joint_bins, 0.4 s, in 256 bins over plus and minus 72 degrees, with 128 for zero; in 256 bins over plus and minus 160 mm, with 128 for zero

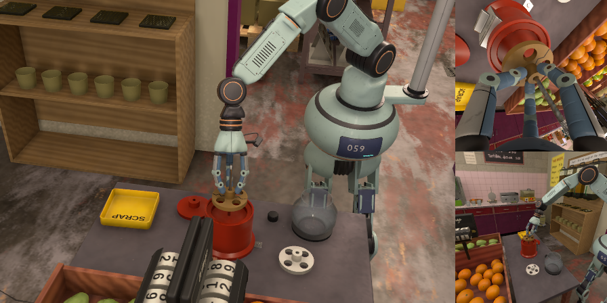R joints 53 41 87 45 40 -87, 440 -454 950, 45 1 -89, 89 2 45, 22, tips 0 -16 147, 19 8 152, -19 8 152. Torso joints 292. Camera 1507 -501 1786, -83 3 -56, 1 100 3

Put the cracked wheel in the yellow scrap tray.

130 115 122 116 143 144 13 128 128 128 128 128 128 128 128 128 128
